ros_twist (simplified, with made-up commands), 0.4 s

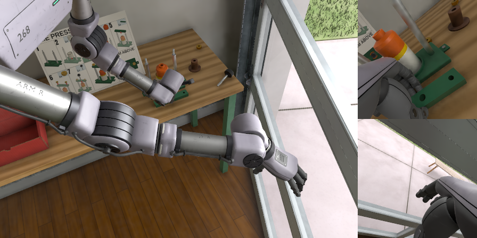R 622 23 184, 0 0 -100, 100 0 0, 96, tips 15 -12 123, 26 105 124, 5 106 125, -16 106 122, -40 102 103. L 167 397 19, 0 0 -100, 65 -76 -1, 25, tips 15 -27 124, 22 -67 125, 5 -67 124, -11 -40 60, -27 -38 55. Base. Camera 518 -442 961, -23 60 -77, 96 27 -7

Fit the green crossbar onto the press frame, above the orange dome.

right_twist: {linear: {x: 0.000, y: 0.000, z: 0.000}, angular: {x: 0.00, y: 0.00, z: 0.00}}
right_gripper: {position: 0.096}
right_thumb: {thumb_x: 0.000, thumb_y: 0.000, thumb_z: 0.000}
right_index: {index_x: 0.000, index_y: 0.000, index_z: 0.000}
right_middle: {middle_x: 0.000, middle_y: 0.000, middle_z: 0.000}
right_ring: {ring_x: 0.000, ring_y: 0.000, ring_z: 0.000}
right_little: {little_x: 0.000, little_y: 0.000, little_z: 0.000}
left_twist: {linear: {x: 0.001, y: -0.012, z: 0.163}, angular: {x: 0.00, y: 0.00, z: 0.00}}
left_gripper: {position: 0.010}
left_thumb: {thumb_x: 0.000, thumb_y: -0.003, thumb_z: -0.001}
left_index: {index_x: 0.000, index_y: 0.000, index_z: 0.000}
left_middle: {middle_x: 0.000, middle_y: 0.000, middle_z: 0.000}
left_ring: {ring_x: 0.000, ring_y: -0.004, ring_z: -0.006}
left_little: {little_x: 0.000, little_y: -0.003, little_z: -0.007}
cmd_vel: {linear: {x: 0.000, y: 0.000}, angular: {z: 0.000}}
